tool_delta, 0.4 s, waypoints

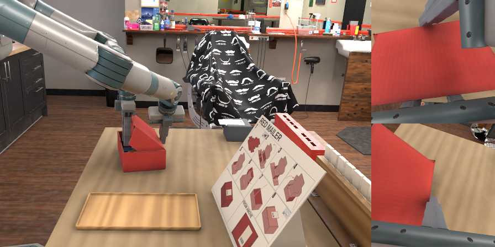R -74 520 1387, -11 88 45, 97 -1 25, 0. L -212 513 1355, -4 100 -1, 25 0 -97, 44. Base. Camera 594, 1 31 95, 100 -3 0

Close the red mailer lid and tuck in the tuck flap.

R506506440500500501500 L495498500500499500500 B500500500
